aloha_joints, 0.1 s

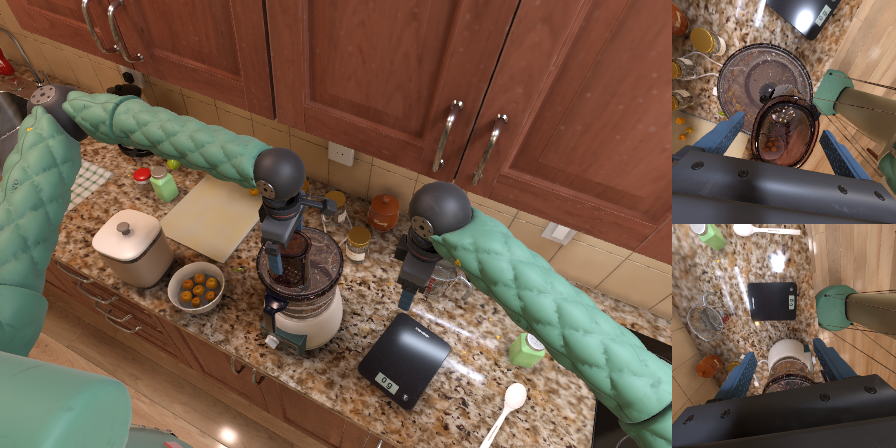R joints 103 61 -82 130 -73 101 -18, 564 -250 432, 0 0 -100, -100 1 0, 78. L joints 100 34 -84 126 103 -94 10, 560 14 391, 0 -1 -100, -99 -14 0, 105. Torso joints 833. Camera 150 -266 1092, 57 24 -79, 43 -90 3
[1.742, 0.597, -1.466, 2.192, 1.792, -1.641, 0.181, 0.95, 1.797, 1.062, -1.433, 2.261, -1.275, 1.755, -0.323, 0.71, 0.833]

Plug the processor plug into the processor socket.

[1.743, 0.597, -1.465, 2.192, 1.793, -1.641, 0.182, 0.95, 1.797, 1.062, -1.433, 2.262, -1.275, 1.755, -0.322, 0.71, 0.833]
